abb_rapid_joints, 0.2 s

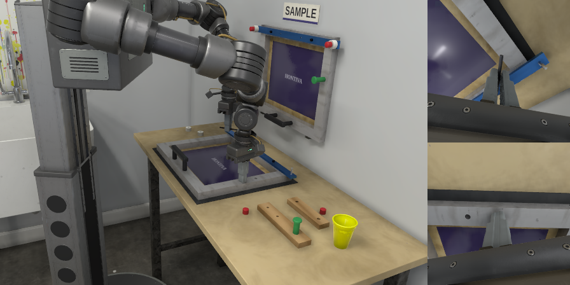R joints 75 -8 -117 76 -63 -8 41, 444 21 37, 0 0 -100, -72 -69 0, 0. L joints 82 57 -123 112 -54 -17 -63, 382 392 71, 0 -1 -100, 40 92 -1, 6. Torso joints 877. Base. Camera 414 -1086 602, -6 93 -37, 100 7 3
T_ROB_R: MoveAbsJ [75.1,-7.8,-116.9,75.9,-62.6,-8.4,41.2], vmax, fine, tool0;
T_ROB_R: g_MoveTo 0.0;
T_ROB_L: MoveAbsJ [81.8,57.0,-122.8,111.8,-53.5,-17.4,-63.2], vmax, fine, tool0;
T_ROB_L: g_MoveTo 6.0;
Set_torso [877.4];
Set_base [0.0,0.0,0.0];

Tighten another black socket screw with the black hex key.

T_ROB_R: MoveAbsJ [74.0,-8.5,-117.8,73.6,-61.8,-8.2,40.0], vmax, fine, tool0;
T_ROB_L: MoveAbsJ [81.7,57.4,-123.2,110.0,-52.7,-17.1,-69.5], vmax, fine, tool0;
T_ROB_L: g_MoveTo 0.5;
Set_torso [876.1];
